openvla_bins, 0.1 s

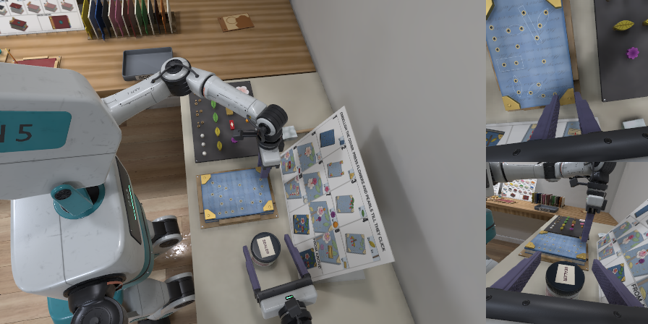R 64 223 799, -27 -65 71, 96 -22 16, 105. L 64 24 973, -3 49 87, -16 -86 48, 31. Base. Camera 898, 3 -49 -87

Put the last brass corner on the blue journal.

128 128 128 128 128 128 208 128 129 130 128 128 128 49 128 128 128
